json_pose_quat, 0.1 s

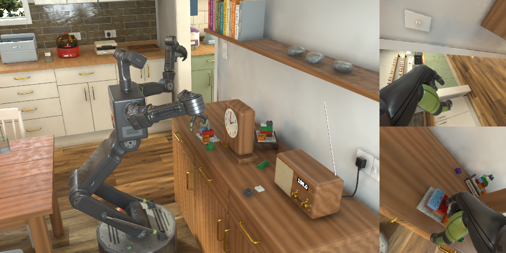R 392 -119 62, -11 -9 -99, 99 3 -11, 54, tips 15 2 124, 11 98 123, 6 44 74, -10 41 66, -21 40 59. L 476 542 304, -8 61 -79, -99 -12 0, 26, tips 15 -18 124, 15 -75 126, 7 -43 74, -10 -40 66, -22 -39 59. Base. Camera -192 -1800 888, 27 87 -41, 95 -31 -2
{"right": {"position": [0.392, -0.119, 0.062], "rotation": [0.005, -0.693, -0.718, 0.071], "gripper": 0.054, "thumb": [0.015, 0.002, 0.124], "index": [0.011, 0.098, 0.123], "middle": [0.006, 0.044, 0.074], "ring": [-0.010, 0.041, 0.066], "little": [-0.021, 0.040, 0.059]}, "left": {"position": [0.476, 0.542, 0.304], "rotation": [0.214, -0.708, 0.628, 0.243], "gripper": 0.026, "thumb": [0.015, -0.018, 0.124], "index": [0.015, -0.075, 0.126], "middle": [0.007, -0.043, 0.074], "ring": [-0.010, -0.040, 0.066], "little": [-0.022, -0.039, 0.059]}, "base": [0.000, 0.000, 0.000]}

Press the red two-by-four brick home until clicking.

{"right": {"position": [0.396, -0.121, 0.060], "rotation": [0.012, -0.693, -0.717, 0.075], "gripper": 0.048, "index": [0.017, 0.087, 0.126], "little": [-0.021, 0.039, 0.060]}, "left": {"position": [0.480, 0.540, 0.304], "rotation": [0.213, -0.707, 0.628, 0.245], "little": [-0.021, -0.039, 0.059]}}
